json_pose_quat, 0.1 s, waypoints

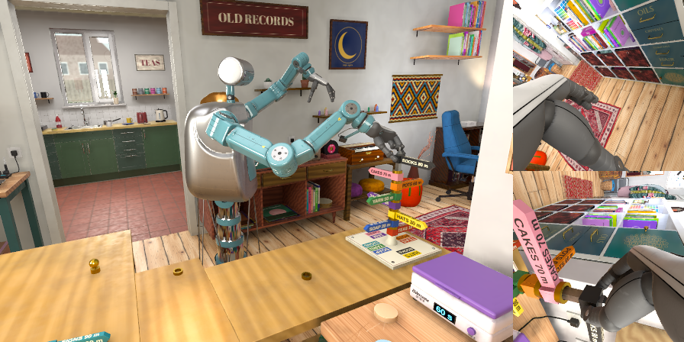R 669 -368 326, 38 -61 -70, 86 52 1, 10, tips 15 29 124, 15 65 125, 7 45 63. L 468 229 495, 0 0 -100, -100 0 0, 96, tips 15 12 123, 21 -106 124, 4 -106 125. Base. Camera 317 -1387 559, -12 96 -26, 99 11 -3
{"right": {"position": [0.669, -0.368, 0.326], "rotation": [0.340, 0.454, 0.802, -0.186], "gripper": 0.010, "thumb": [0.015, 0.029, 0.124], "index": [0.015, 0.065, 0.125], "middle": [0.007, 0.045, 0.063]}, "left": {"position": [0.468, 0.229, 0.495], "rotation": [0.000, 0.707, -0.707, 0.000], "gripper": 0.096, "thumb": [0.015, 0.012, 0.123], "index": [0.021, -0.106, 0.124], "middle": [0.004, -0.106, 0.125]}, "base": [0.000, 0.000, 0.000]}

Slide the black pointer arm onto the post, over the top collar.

{"right": {"position": [0.669, -0.368, 0.303], "rotation": [0.338, 0.461, 0.797, -0.192], "gripper": 0.000, "thumb": [0.015, 0.033, 0.123], "index": [0.016, 0.061, 0.124], "middle": [0.007, 0.044, 0.064]}}
